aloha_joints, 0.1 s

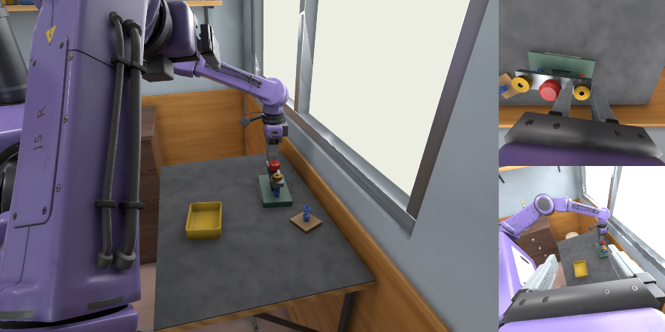R joints 161 100 85 138 112 87 -24, 280 -200 477, 50 74 -45, 84 -53 7, 94. L joints 112 -3 34 52 -11 -80 26, 628 64 102, 0 0 -100, 47 88 0, 35. Torso joints 717. Base. Camera 143 -639 558, 43 75 -50, 86 -50 -2
[1.951, -0.051, 0.601, 0.908, -0.190, -1.392, 0.450, 0.38, 2.814, 1.745, 1.486, 2.410, 1.951, 1.521, -0.425, 1.00, 0.717, 0.000, 0.000, 0.000]

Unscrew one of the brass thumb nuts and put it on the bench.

[1.916, -0.004, 0.711, 0.911, -0.309, -1.429, -0.110, 0.38, 2.814, 1.746, 1.486, 2.410, 1.950, 1.522, -0.425, 1.00, 0.717, 0.000, 0.000, 0.000]
